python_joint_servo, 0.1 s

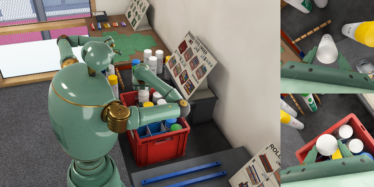R joints 93 22 -74 125 106 -110 -93, 415 7 284, 31 30 -90, 75 -67 3, 63. L joints 115 79 -113 106 -119 98 -64, 437 441 191, 0 0 -100, -87 -49 0, 63. Torso joints 270. Base. Camera -332 -957 1264, 46 61 -64, 80 -60 1
right.servo_j([1.625, 0.387, -1.292, 2.189, 1.857, -1.922, -1.629])
right.gripper.move(0.063)
left.servo_j([2.015, 1.385, -1.965, 1.858, -2.084, 1.716, -1.123])
left.gripper.move(0.063)
torso.move(0.270)
base.move(0.000, 0.000, 0.000)

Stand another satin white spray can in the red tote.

right.servo_j([1.499, 0.410, -1.316, 2.175, 1.728, -1.877, -1.703])
right.gripper.move(0.053)
left.servo_j([2.009, 1.387, -1.968, 1.861, -2.082, 1.703, -1.117])
left.gripper.move(0.053)
